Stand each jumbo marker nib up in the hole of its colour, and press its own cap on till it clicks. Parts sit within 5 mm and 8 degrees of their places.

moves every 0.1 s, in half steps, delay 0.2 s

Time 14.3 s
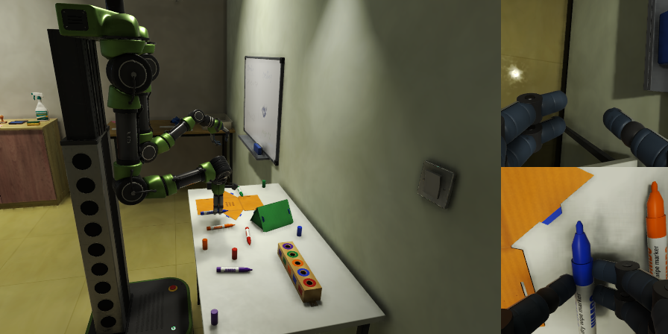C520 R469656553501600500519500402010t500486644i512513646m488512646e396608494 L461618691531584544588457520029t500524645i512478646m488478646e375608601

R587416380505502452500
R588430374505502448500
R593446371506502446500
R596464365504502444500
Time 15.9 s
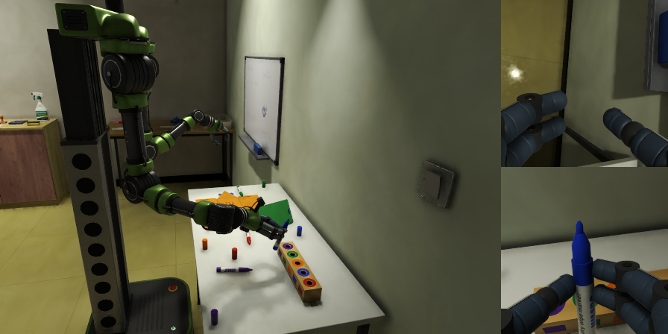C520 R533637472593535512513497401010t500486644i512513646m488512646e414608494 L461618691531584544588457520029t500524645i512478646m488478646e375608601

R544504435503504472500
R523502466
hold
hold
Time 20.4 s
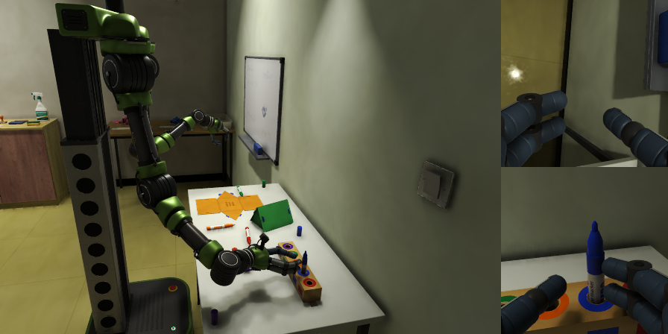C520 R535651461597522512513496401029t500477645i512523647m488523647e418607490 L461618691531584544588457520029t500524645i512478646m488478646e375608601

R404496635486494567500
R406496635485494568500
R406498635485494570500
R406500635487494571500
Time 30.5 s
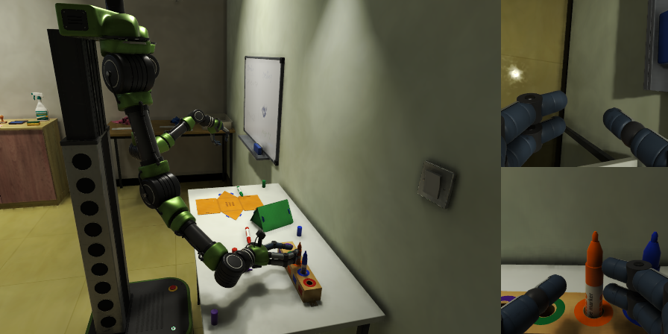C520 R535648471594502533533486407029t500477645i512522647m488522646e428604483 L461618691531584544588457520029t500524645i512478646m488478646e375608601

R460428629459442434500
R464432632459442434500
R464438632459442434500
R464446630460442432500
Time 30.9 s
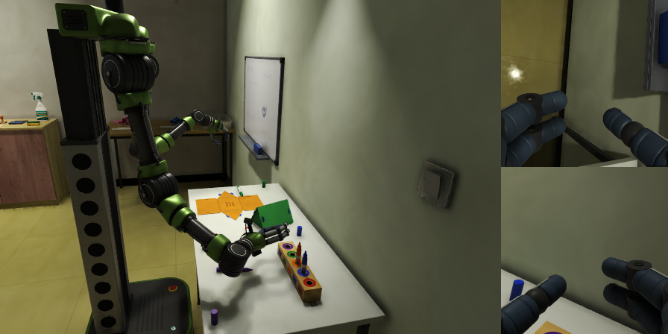C520 R529637488580484557546457423029t500477645i512522647m488522646e426605485 L461618691531584544588457520029t500524645i512478646m488478646e375608601

R464456630458442431500
R466464628458440431500
R468472628457442433500
R469478626457442433500
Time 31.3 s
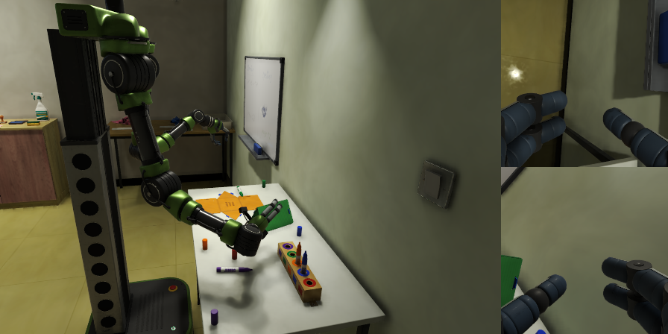C520 R523628512545476586543421455029t500476645i512522647m488522646e428605489 L461618691531584544588457520029t500524645i512478646m488478646e375608601

R469486626457442433500
R469490626457442433500
R469492626457442433500
R469492626457442433500
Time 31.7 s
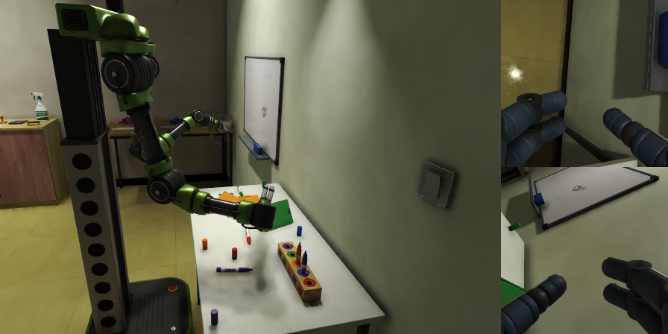C520 R517626532508488599519403486029t500476645i512522647m488522646e432604493 L461618691531584544588457520029t500524645i512478646m488478646e375608601

R466492628458442431500
R466494628460442432500
R466498630459444434500
R466502630459444434500
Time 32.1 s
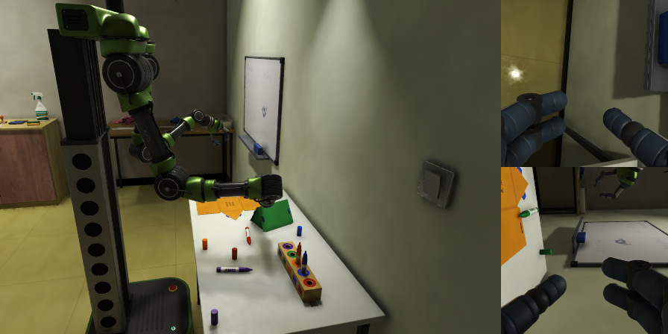C520 R511626553476514596482402510029t500476645i512522647m488522646e435604500 L461618691531584544588457520029t500524645i512478646m488478646e375608601

R464510632457444433500
R463516634458444431500
R463526636458444431500
R461536637459444434500
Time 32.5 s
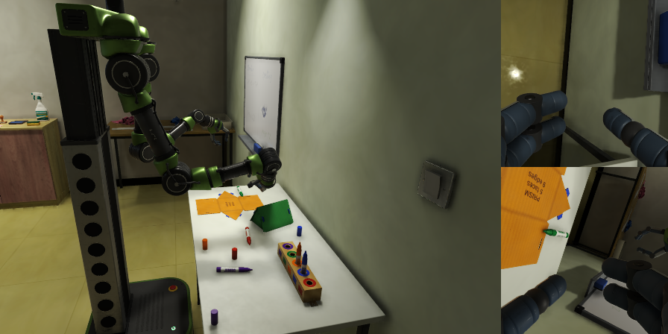C520 R506628573460547578444419519029t500476645i512522647m488522646e437603508 L461618691531584544588457520029t500524645i512478646m488478646e375608601

R458548639459444434500
R458560641459444434500
R456570640458442431500
R456578640458442431500
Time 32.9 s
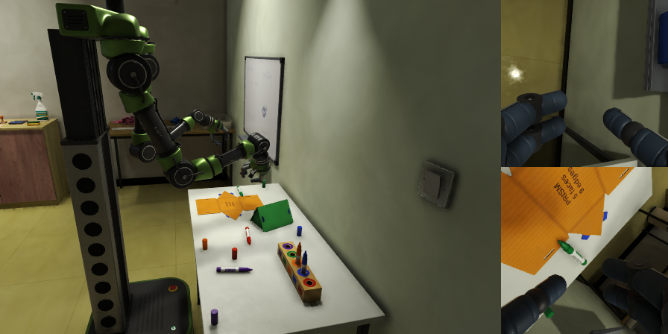C520 R500636595462577551415449512029t500476645i512522647m488522646e436601520 L461618691531584544588457520029t500524645i512478646m488478646e375608601

R457584634459444434500
R459586625463448436500
R467580593469456448500
R477568559477466459500
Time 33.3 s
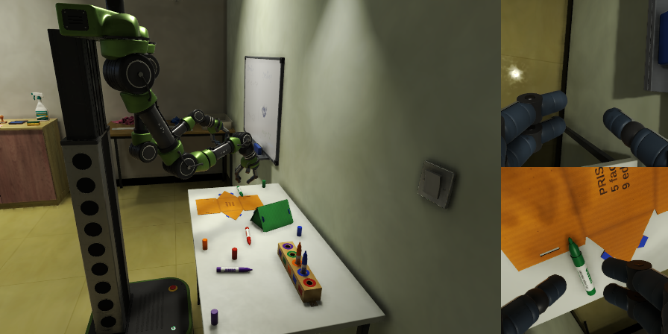C520 R494650616482596522402484490029t500476645i512522647m488522646e433597534 L461618691531584544588457520029t500524645i512478646m488478646e375608601

R487546526486480475500
hold
R498510500
hold
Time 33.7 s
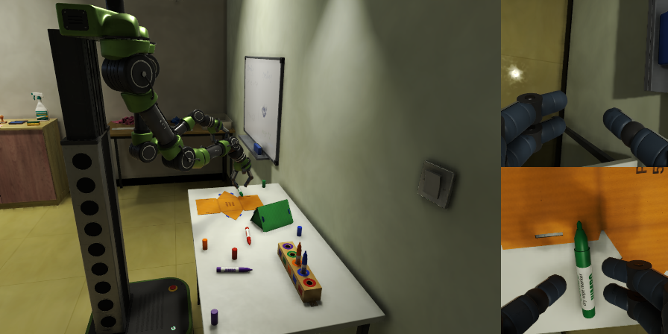C520 R491659624497600510403500476029t500476645i512522647m488522646e431595540 L461618691531584544588457520029t500524645i512478646m488478646e375608601

hold
hold
hold
hold
R501498494
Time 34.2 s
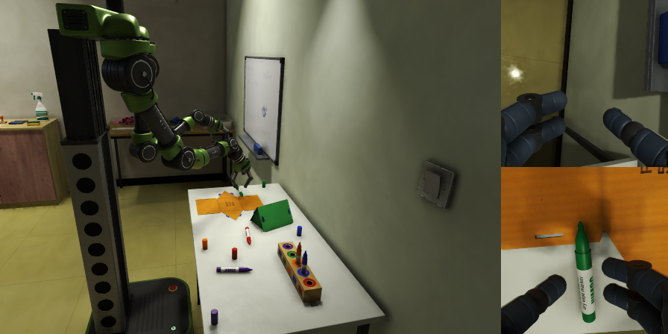C520 R491659624498600510403500476029t500476645i512522647m488522646e431595540 L461618691531584544588457520029t500524645i512478646m488478646e375608601

hold
hold
R499498496
hold
hold
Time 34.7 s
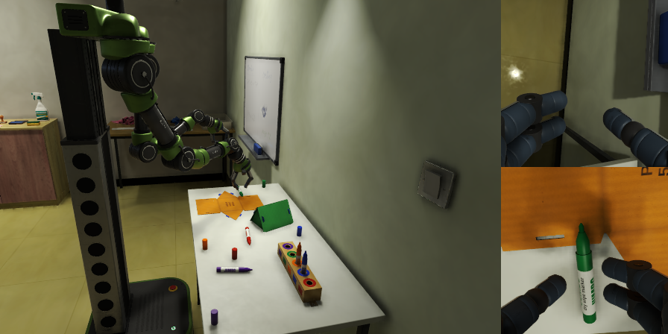C520 R492659623498600510403500476029t500476645i512522647m488522646e431595540 L461618691531584544588457520029t500524645i512478646m488478646e375608601

hold
R497508508502500500500
R493520515502502500500
R493532517
R494540513
R497540508
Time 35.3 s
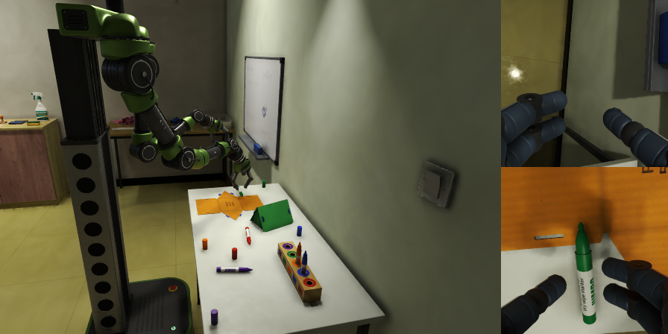C520 R491661625497599510403500477029t500476645i512522647m488522646e431594542 L461618691531584544588457520029t500524645i512478646m488478646e375608601

R498536502
R498524500
hold
hold
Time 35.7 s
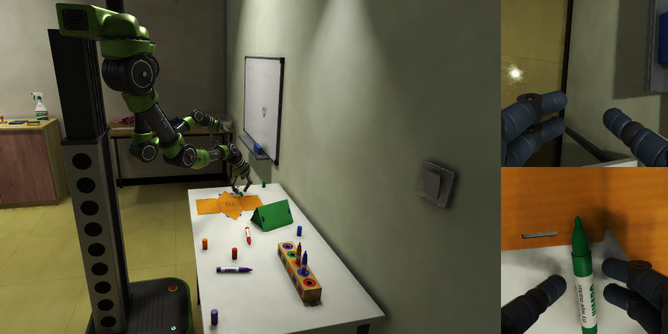C520 R491667626497599510403500477029t500476645i512522647m488522646e432593543 L461618691531584544588457520029t500524645i512478646m488478646e375608601

R498500498
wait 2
Rt500505500i500495500m500496500
hold
Rt500505500i500495500m500496500
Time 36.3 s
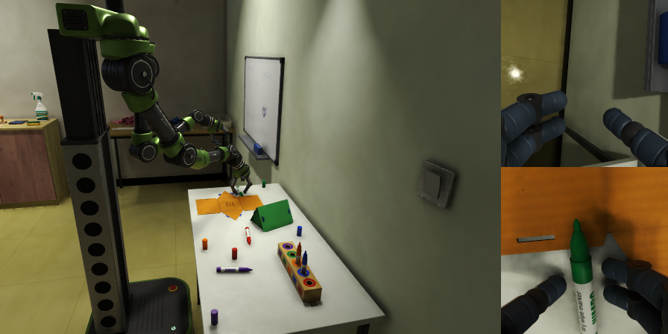C520 R491668626497599510403500477027t500477645i512522647m488522646e432593544 L461618691531584544588457520029t500524645i512478646m488478646e375608601

Rt500505500i500495500m500496500
Rt500505500i500495500m500496500
Rt500505500i500495500m500496500
Rt500505500i500495500m500496500
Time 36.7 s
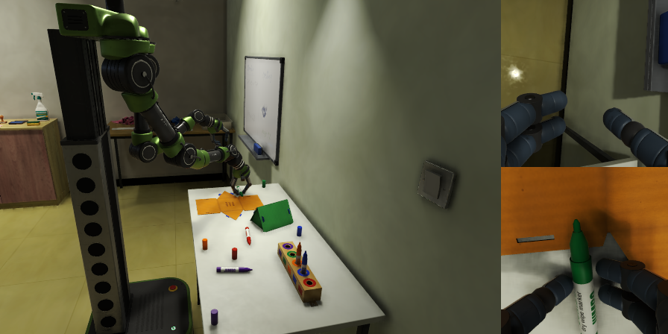C520 R491669626497599510403500477015t500484645i512516647m488517646e432593544 L461618691531584544588457520029t500524645i512478646m488478646e375608601

Rt500500499i500499500m500496500
Rt500504498i500496498m500497499
Rt500512495i500490496m500492497
Rt500519491i500486494m500488494
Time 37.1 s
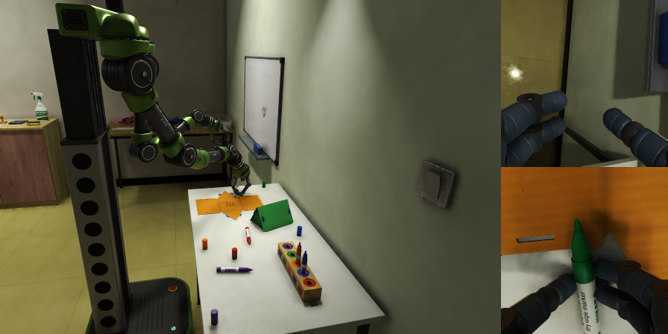C520 R491668626497599510403500477013t500485645i512515647m488515647e432593544 L461618691531584544588457520029t500524645i512478646m488478646e375608601

Rt500519491i500485494m500487494
R501488496504502503500
R501468494507506507500i500484494
R508442477517516517500
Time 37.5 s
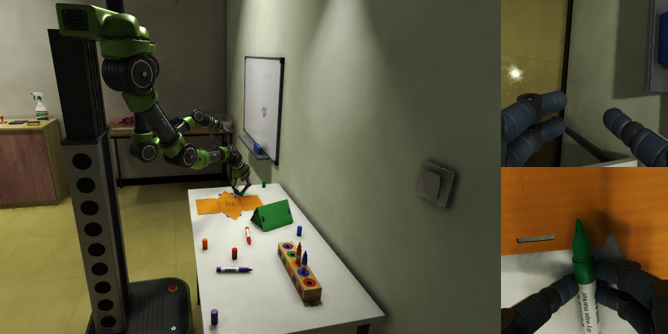C520 R491668626497599510403500477010t500488644i512515646m488514646e432593544 L461618691531584544588457520029t500524645i512478646m488478646e375608601

R517416450527526531500
R527400420539536544500
R534392394545542553500
R539392379550546558500
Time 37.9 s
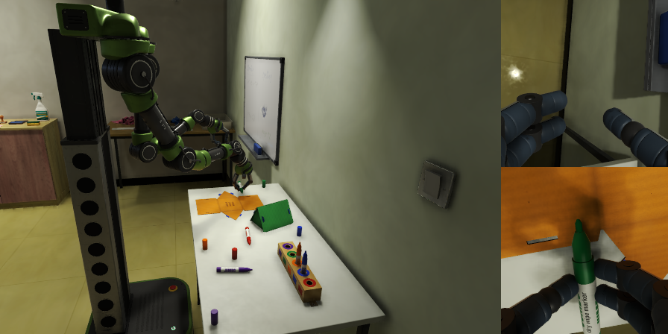C520 R493658621486596524401488489010t500488644i512515647m488514646e432597535 L461618691531584544588457520029t500524645i512478646m488478646e375608601

R540394373552548562500
R540404373552548562500
R538414373552548562500
R537430375552550562500
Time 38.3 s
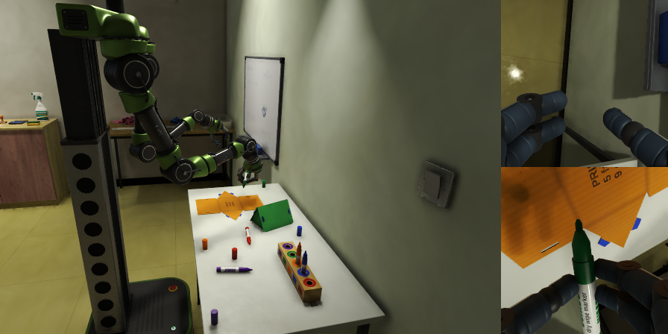C520 R499641602468577554410458506010t500488644i512515647m488514646e433602520 L461618691531584544588457520029t500524645i512478646m488478646e375608601

R537442375552550562500t500516493m500486495
R535454376552550562500
R535466378552550562500
R534476382554550563500
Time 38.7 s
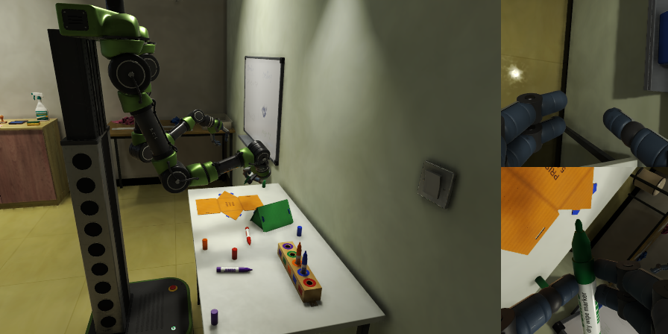C520 R504631586465550579429431512010t500488644i512514647m488514646e433604512 L461618691531584544588457520029t500524645i512478646m488478646e375608601

R532486384554550561500
R532492384552550560500
R531498386552550560500
R531502386552550562500
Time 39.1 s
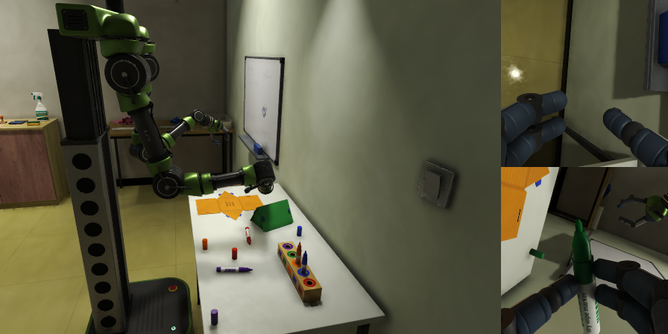C520 R511626565481510598463407502010t500487644i512514647m488514646e429605502 L461618691531584544588457520029t500524645i512478646m488478646e375608601

R529504387552550560500
R529506387552550560500
R528506389552550560500
R528508391554550561500
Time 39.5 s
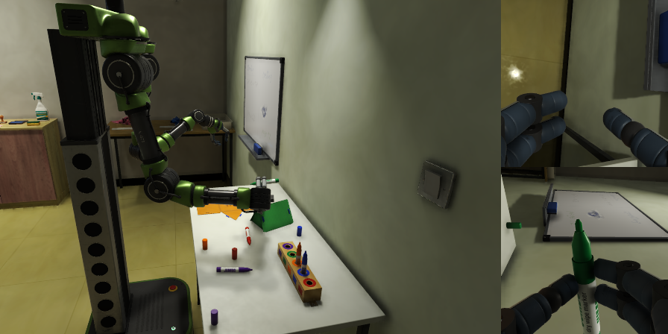C520 R517626547511480597494402481010t500487644i512514647m488514646e424606497 L461618691531584544588457520029t500524645i512478646m488478646e375608601

R528510391554550561500
R528512391552550560500
R528514393552550562500
R528514393552550562500i500484493m500486493
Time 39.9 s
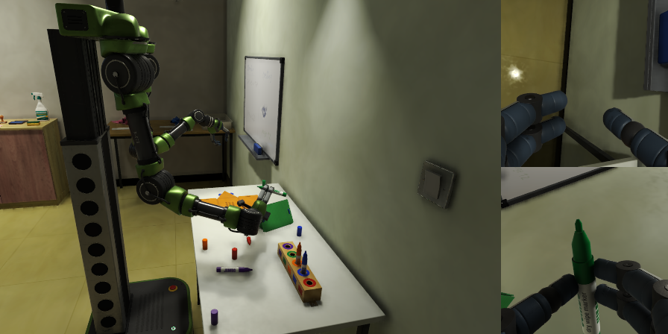C520 R522627530546464581516414452010t500487644i512514647m488514646e419607496 L461618691531584544588457520029t500524645i512478646m488478646e375608601

R528516393552550562500
R528518393552550560500
R530520394552552560500
R530520394554552561500
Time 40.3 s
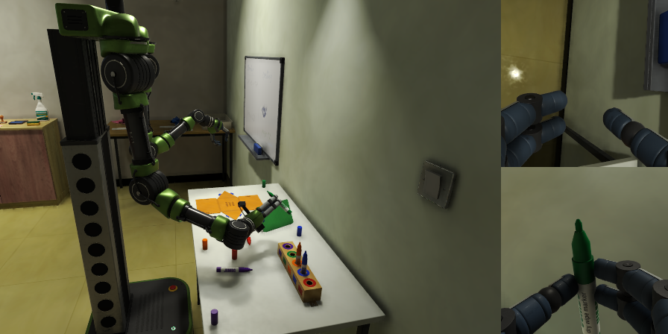C520 R528630512577466554525439425010t500487644i512514646m488514646e413608496 L461618691531584544588457520029t500524645i512478646m488478646e375608601

R532522394554552561500
R531522396552550560500
R531524398552550560500
R527522407545544553500
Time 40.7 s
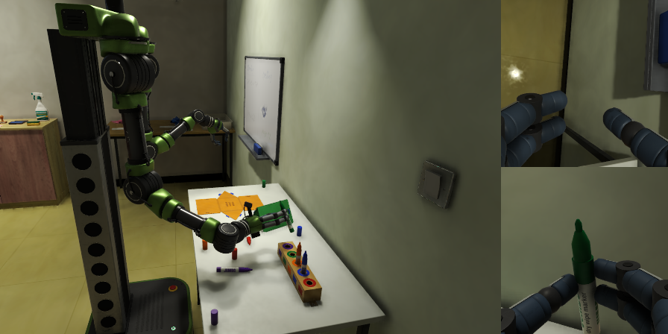C520 R533633496595482526518467408010t500487644i512514646m488514646e409608498 L461618691531584544588457520029t500524645i512478646m488478646e375608601

R522518425537536543500
R516512448525526529500
R507506471
hold
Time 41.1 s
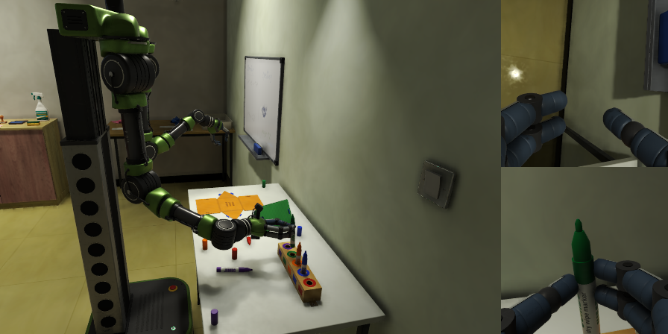C520 R538637482600507501502493400010t500487644i512514646m488514646e407608499 L461618691531584544588457520029t500524645i512478646m488478646e375608601

hold
hold
hold
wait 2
R498498502
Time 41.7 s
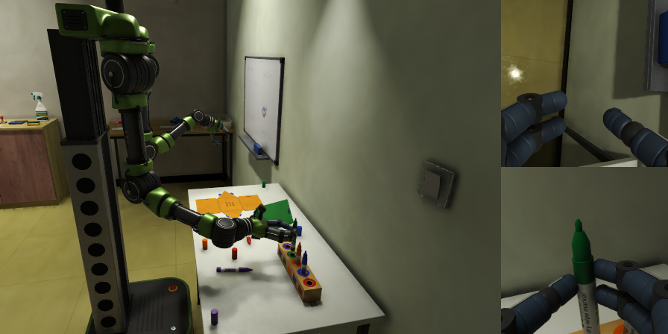C520 R539638479599511497497497400010t500487644i512514646m488514646e407608499 L461618691531584544588457520029t500524645i512478646m488478646e375608601

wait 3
R500510502507500497500
R500522502511500496500
R500530502
R498534500
R498540500502500498500
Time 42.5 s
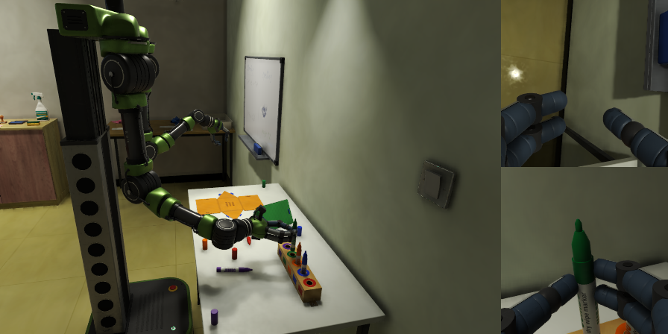C520 R539640480599510498497500400010t500487644i512514646m488514646e408608498 L461618691531584544588457520029t500524645i512478646m488478646e375608601

R498548500
R498556500
R498556500t500515494
R498542500
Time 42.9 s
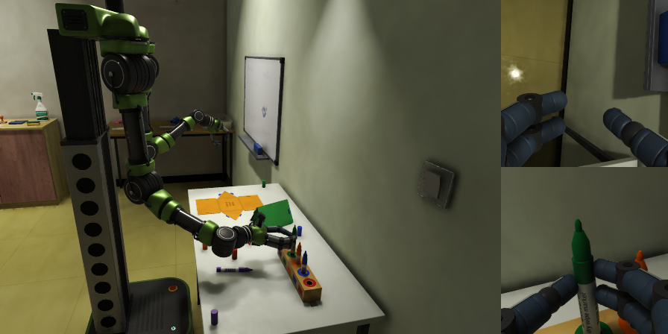C520 R539646480600509498497502400010t500487644i512514646m488514646e410608497 L461618691531584544588457520029t500524645i512478646m488478646e375608601

hold
hold
hold
hold
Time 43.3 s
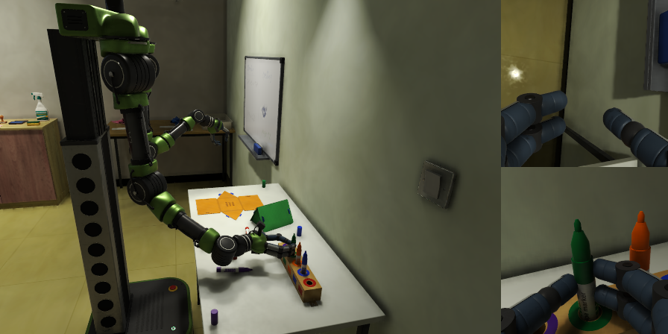C520 R539653480600509498497502400010t500487645i512514646m488514645e414608496 L461618691531584544588457520029t500524645i512478646m488478646e375608601

Rt500512495i500488495m500490496
Rt500504499i500496499m500496499
Rt500499500i500501500m500501500
Rt500498500i500502500m500502500
Rt500497500i500503500m500503500
